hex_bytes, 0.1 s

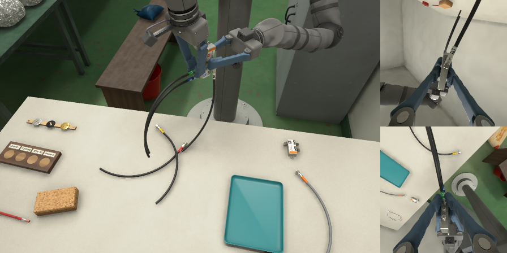R -1 475 571, 13 98 11, -65 0 76, 10. L 32 467 597, -76 -12 -63, 63 9 -77, 16. Camera 753, -3 78 62, 100 4 0

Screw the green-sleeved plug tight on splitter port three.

800800800800800800FFF8057F27FF7FA80291DFF7
